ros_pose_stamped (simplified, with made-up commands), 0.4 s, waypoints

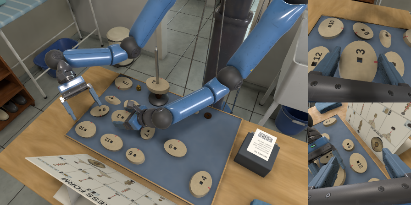R 644 -321 188, 35 77 -54, 91 -42 0, 93. L 549 -245 70, 1 -87 -50, -100 1 -3, 78. Base. Camera 930 159 821, -53 -33 -78, -48 88 -5
right_pose: {position: {x: 0.6437, y: -0.3210, z: 0.1884}, orientation: {x: -0.738, y: -0.475, z: -0.404, w: 0.258}}
right_gripper: {position: 0.0932}
left_pose: {position: {x: 0.5488, y: -0.2453, z: 0.0705}, orientation: {x: 0.604, y: -0.621, z: 0.361, w: 0.345}}
left_gripper: {position: 0.0784}
base: {forward: 0.0000, left: 0.0000, turn_left: 0.000}

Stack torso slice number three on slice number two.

right_pose: {position: {x: 0.6432, y: -0.3206, z: 0.1890}, orientation: {x: -0.738, y: -0.475, z: -0.404, w: 0.258}}
left_pose: {position: {x: 0.5004, y: -0.2332, z: 0.2259}, orientation: {x: 0.598, y: -0.617, z: 0.365, w: 0.357}}
left_gripper: {position: 0.0735}
base: {forward: -0.0002, left: -0.0001, turn_left: 0.000}
